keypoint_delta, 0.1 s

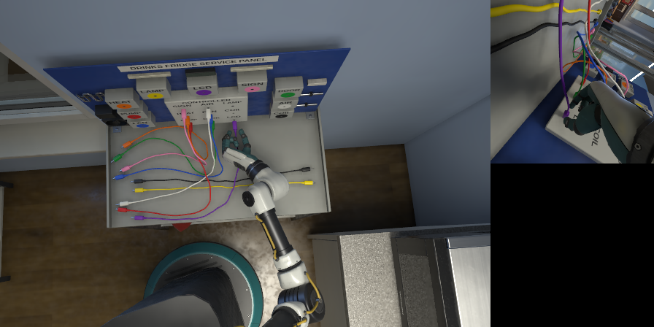R -31 1181 304, -3 29 96, -99 12 -7, 10, tips 15 29 125, 15 65 125, 6 43 74, -10 40 66, -22 40 59. Base. Camera 1270, 0 98 18, 100 0 0

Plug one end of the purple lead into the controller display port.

R499503502505499499496500499t500500500i500500500m500500500r500500500l500500500 B500500500
